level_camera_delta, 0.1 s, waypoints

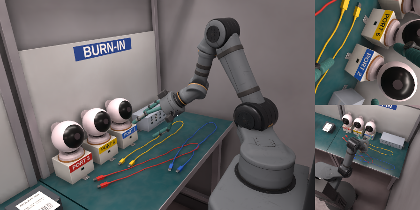R -86 456 953, -77 59 23, -54 -43 -72, 128. Base. Camera 593, -2 36 93, 100 5 0

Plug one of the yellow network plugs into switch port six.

R495499492497499502500 B500500500
